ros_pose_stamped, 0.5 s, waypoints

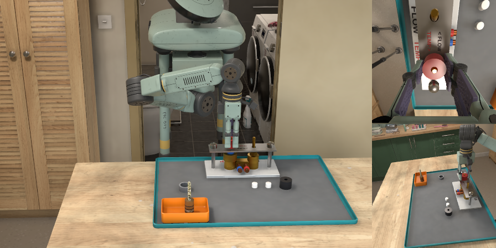R 623 94 122, 1 0 -100, 100 0 1, 37. Base. Camera 2307 -104 879, -92 2 -38, 3 100 0
pose: {position: {x: 0.6231, y: 0.0938, z: 0.1217}, orientation: {x: 0.706, y: 0.708, z: 0.002, w: 0.003}}
gripper: {position: 0.0372}
base: {forward: 0.0000, left: 0.0000, turn_left: 0.000}

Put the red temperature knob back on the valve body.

pose: {position: {x: 0.6230, y: 0.0940, z: 0.1103}, orientation: {x: 0.706, y: 0.708, z: 0.001, w: -0.001}}
gripper: {position: 0.0279}
